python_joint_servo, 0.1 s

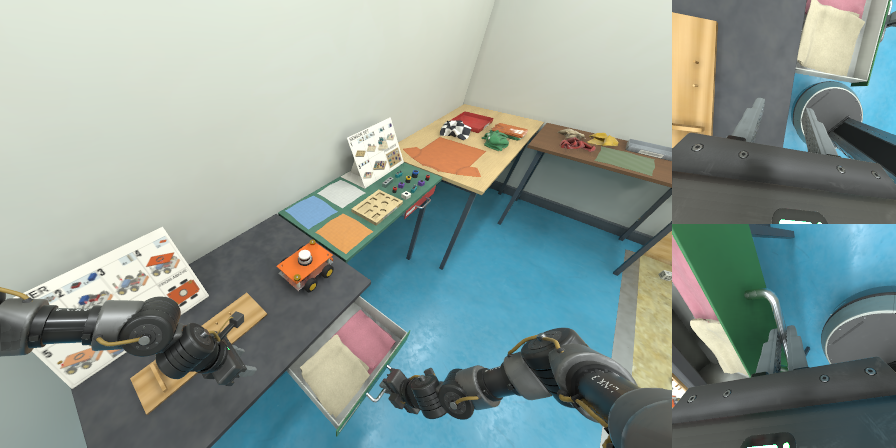R joints 39 30 -120 75 10 -23 -19, 381 -187 710, 37 34 -86, -63 -59 -50, 10. L joints 70 44 -114 118 -38 -34 95, 407 202 940, 22 -27 -94, -78 -62 0, 50. Torso joints 938. Base. Head -5 42. Camera 134 -7 1641, 74 -6 -67, -9 -100 0
right.servo_j([0.674, 0.528, -2.094, 1.317, 0.172, -0.405, -0.324])
right.gripper.move(0.010)
left.servo_j([1.214, 0.760, -1.989, 2.055, -0.663, -0.602, 1.666])
left.gripper.move(0.050)
torso.move(0.938)
base.move(0.000, 0.000, 0.000)
head.move(-0.087, 0.734)

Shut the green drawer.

right.servo_j([0.678, 0.516, -2.087, 1.306, 0.155, -0.404, -0.316])
right.gripper.move(0.000)
left.servo_j([1.214, 0.760, -1.989, 2.053, -0.662, -0.599, 1.665])
